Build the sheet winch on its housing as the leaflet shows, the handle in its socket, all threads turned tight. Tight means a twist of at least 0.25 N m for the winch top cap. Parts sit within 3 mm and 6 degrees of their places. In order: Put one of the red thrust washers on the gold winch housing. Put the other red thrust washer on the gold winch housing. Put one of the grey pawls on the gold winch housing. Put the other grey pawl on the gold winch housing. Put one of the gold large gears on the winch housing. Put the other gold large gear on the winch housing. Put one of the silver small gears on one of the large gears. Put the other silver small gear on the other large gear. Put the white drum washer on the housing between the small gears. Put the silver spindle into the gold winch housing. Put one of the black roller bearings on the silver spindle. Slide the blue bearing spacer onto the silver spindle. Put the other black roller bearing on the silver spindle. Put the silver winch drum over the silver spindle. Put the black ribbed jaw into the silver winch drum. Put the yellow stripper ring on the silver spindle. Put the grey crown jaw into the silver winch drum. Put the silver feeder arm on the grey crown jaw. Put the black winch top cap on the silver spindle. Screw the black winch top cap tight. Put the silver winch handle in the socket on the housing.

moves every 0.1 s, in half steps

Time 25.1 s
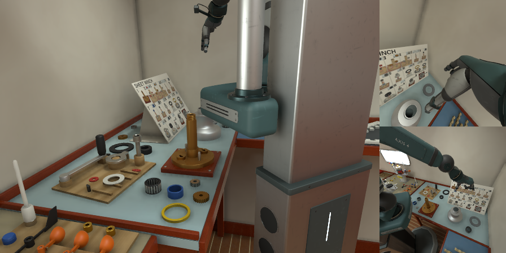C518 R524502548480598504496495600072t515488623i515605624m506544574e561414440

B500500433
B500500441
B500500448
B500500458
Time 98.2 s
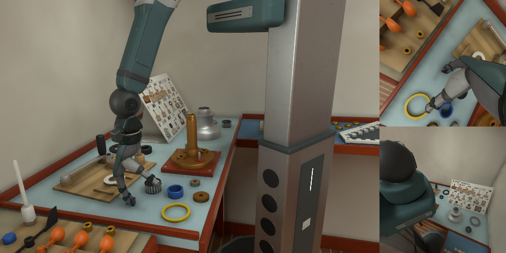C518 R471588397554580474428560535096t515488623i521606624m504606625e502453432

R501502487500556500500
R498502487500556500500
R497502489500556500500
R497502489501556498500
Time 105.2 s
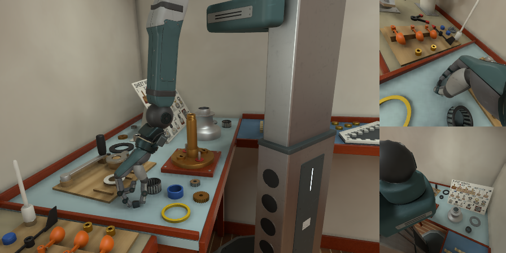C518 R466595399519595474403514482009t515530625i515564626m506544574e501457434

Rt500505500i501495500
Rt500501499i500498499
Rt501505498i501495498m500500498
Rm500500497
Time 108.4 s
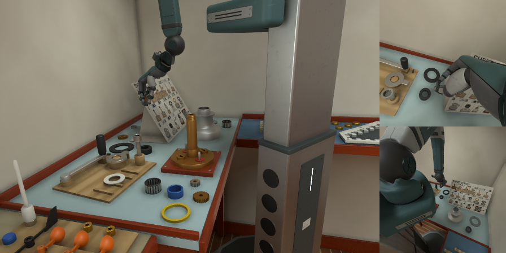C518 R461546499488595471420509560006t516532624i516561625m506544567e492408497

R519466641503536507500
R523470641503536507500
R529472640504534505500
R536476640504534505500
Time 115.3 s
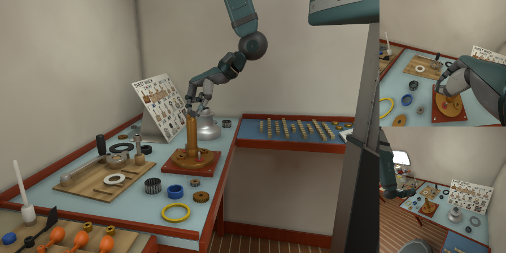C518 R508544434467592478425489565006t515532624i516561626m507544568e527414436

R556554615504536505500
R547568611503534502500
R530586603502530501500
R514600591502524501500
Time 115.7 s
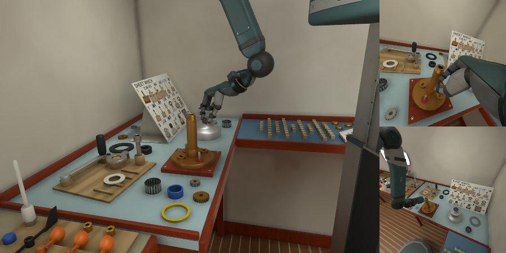C518 R517557456461591488443487581006t515532625i516561626m507544567e532431456

R501612571501516498500
R493610550501510498500
R495588527
R498558511
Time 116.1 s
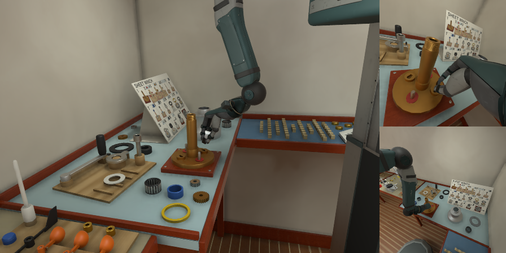C518 R516579467461591491450487586006t515532625i516561626m507544567e535451463

R500528504
R501510503i500496499
hold
Rt501504499m500500501
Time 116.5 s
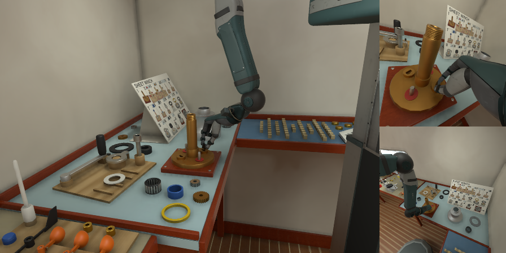C518 R516583468461592491450487586006t515532625i515561626m507544567e536454463

hold
hold
R500498500
hold
hold
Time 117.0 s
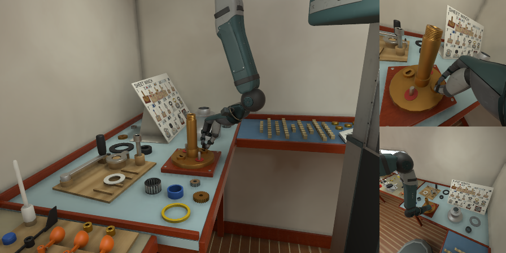C518 R516583468461592491450487586006t516532625i515561626m507544568e536454463

hold
R495502504
R493506507i501495498
R494510506t500505498
R499510502t500505499
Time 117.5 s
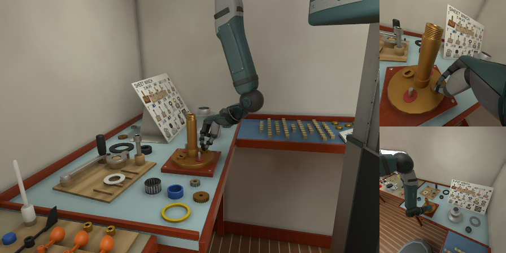C518 R515584469461592492450487586006t516532624i516561625m507544568e536455463

R502506497
R504504493
R504502493498500499500
R503502495498500496500
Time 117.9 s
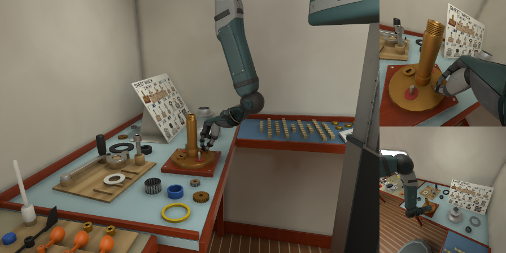C518 R516585468461592491450487586006t515532625i516561625m507544568e536456462

R499500497494500491500
R497500501488500485500
R496500502486502484500
R496502502488502485500
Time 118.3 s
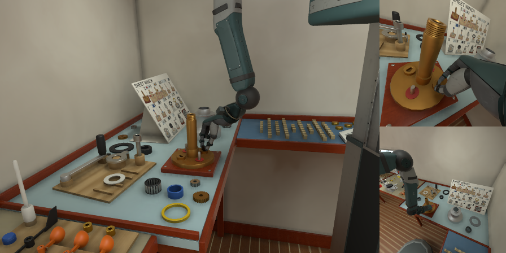C518 R516585468468594485450497587006t515533625i516562625m507544568e535451463

R497500501492500490500
Ri501494499m500500499
Rt501506498i501493498
Rt501507498i501491498m500500498
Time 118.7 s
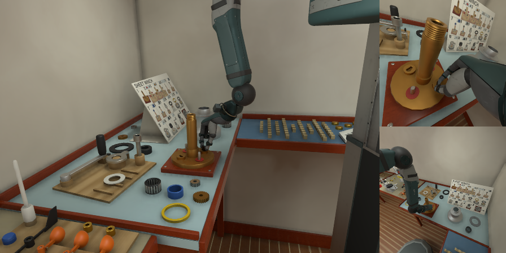C518 R516585468472594482450502587005t515533624i516562626m507544567e535449463

Rt501508497i501490497m500500497
R500496500t501509497i501489497
R500488500t502510497m500501498
R501480498m500501498
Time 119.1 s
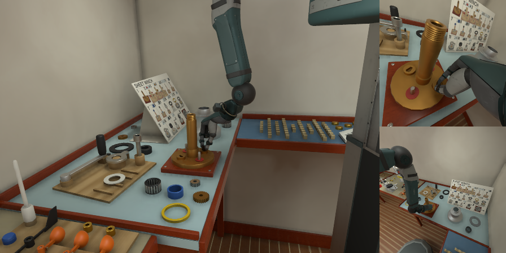C518 R516584468473594482450502587005t515533624i515561626m507544564e535448463

R501476503500502500500t501506499i501492498
R502478515497504498500t500503499i501495498m500500501
R504484531494508494500
R510504560492516490500i501495499m500499503
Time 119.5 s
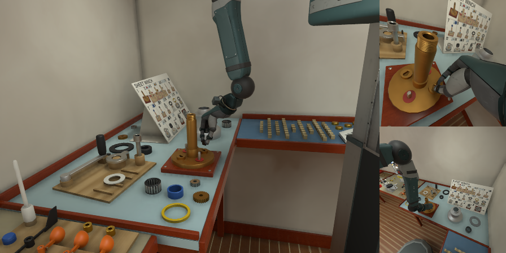C518 R516580471474595481453505588006t516532624i516561625m507545564e536442465

R515526587490522489500t500505499
R520538601492524490500t501506499
R523540599494522494500t501507499i501494498
R520538578498518496500t501507498i501492497m500501499
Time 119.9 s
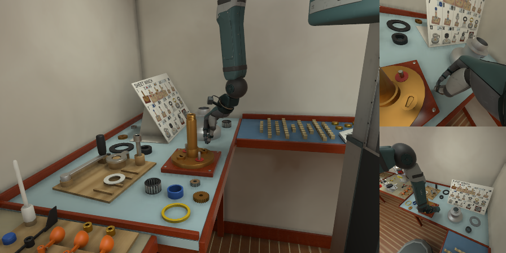C518 R520586489476595479468513594005t516532624i516561626m507544566e545446474

R516534547499510497500t501508498i501491497m500501498
R510526525t501509497i501490497
R507522511500502500500t501508498i501492498m500500498
R504520505500502500500t501505499i501495499m500500499
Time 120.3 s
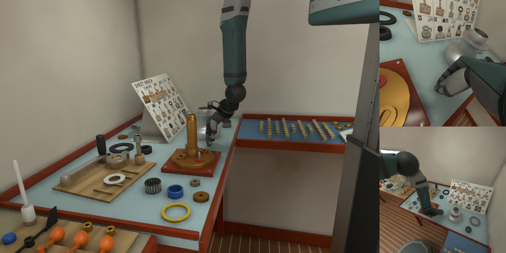C518 R522593496476595479473514595005t516533624i515561625m507545564e548452477

R502516504t501504499m500500501
R502508501t500504499m500499502
Rm500499502
R500500500m500500502
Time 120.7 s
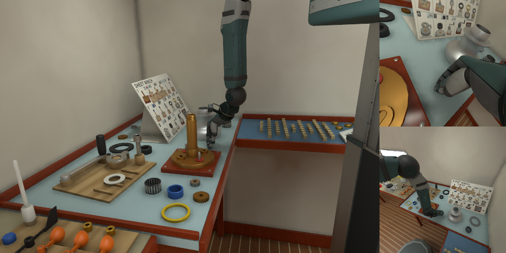C518 R522595496476595479473514595006t516532624i516561626m507544565e549454477

hold
Rt500503499i500496499
Rt500501500i500499500m500500499
Rt500499500i500501500
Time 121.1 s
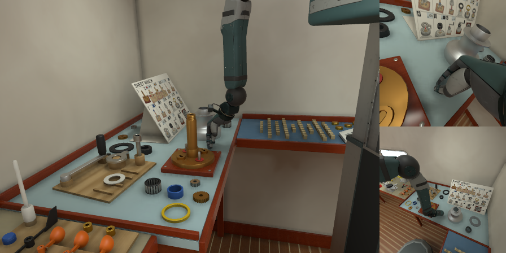C518 R522595496476595479473514595006t515532624i515561626m507544566e549454477

Rt500497500i500503500
Rt500495500i500505500
Ri500505500m500499503
Rt500498500m500498504
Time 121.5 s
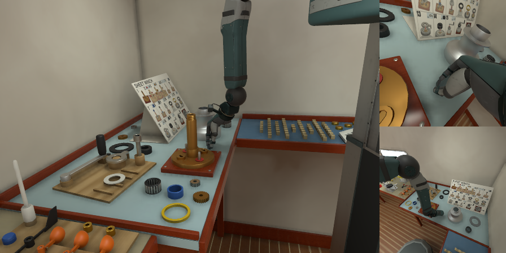C518 R522595496476595479473514595013t515527625i516566626m507544566e549454477

Ri500501500m499500503
R500498500m499500502
R500486500m500500502
R500470500t500499500i500501500m500500502
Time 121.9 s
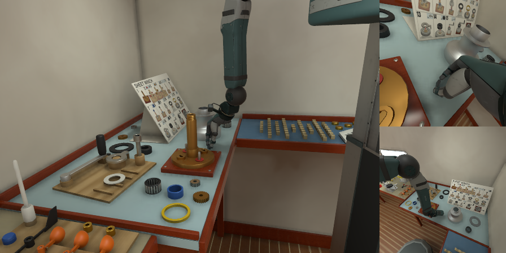C518 R522594496476595479473514595014t515527624i516567626m506543570e549453477

R501460498m500500502
R505460496m500500502
R512472491m500500502
R519488488m500500502
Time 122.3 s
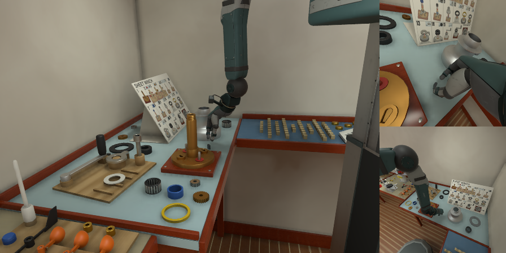C518 R523586495476595479473514595015t515526624i516568626m506543572e549445477

R514496490
R506500494500500500500m500501502
hold
hold
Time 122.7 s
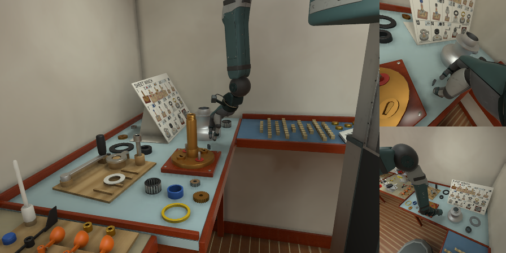C518 R525586494476595480473514595015t515526624i516568626m506544574e549445478

hold
Rt500496501i500505501m500500504
Rt500484502i500517502m499505522
Rt500472500i502525500m497528543
Rt500469498i505529497m497551543
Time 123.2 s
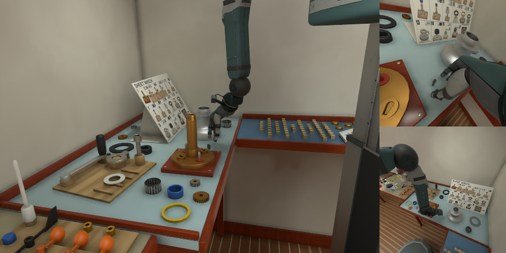C518 R525586494476595480473514595041t515511626i516585628m505549600e549445478

Rt500476497i505521497m498551526
Rm501535507
Rm501518500
hold
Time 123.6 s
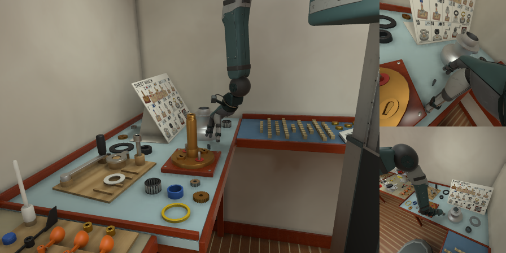C518 R525586494476595480473514595096t515488623i521604625m504603625e549445478

hold
hold
R500500500497502501500
R497498501492512502500
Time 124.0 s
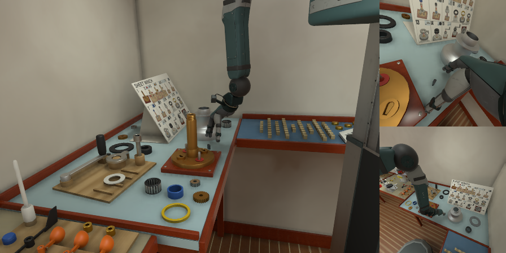C518 R525586494476595479475515596096t515487623i521604625m504606625e549445478

R493496503483524504500
R491494504475534506500
R491492504471544505500
R489492503469548504500
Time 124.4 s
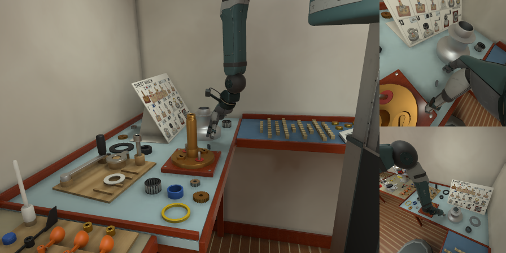C518 R523584494465589470500532595096t515487623i521604625m504606625e549442478

R489492503470550503500
R489492503471550501500
R488492500471550498500
R488492500473552498500
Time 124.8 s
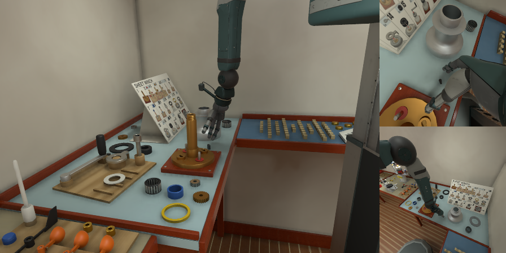C518 R519583494453581466531551580096t515487623i521604625m504606625e548439477

R488492500474552496500
R487492499475552494500
R485490498476552492500
R485490498477554491500
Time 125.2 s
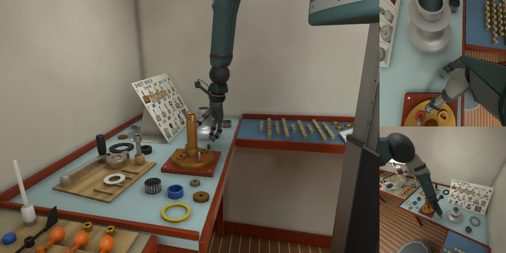C518 R516581494444578473560561552096t515487623i521604625m504606625e546437475

R487490499480552490500
R488492497485544491500
R490494496487534490500
R494496499493520493500
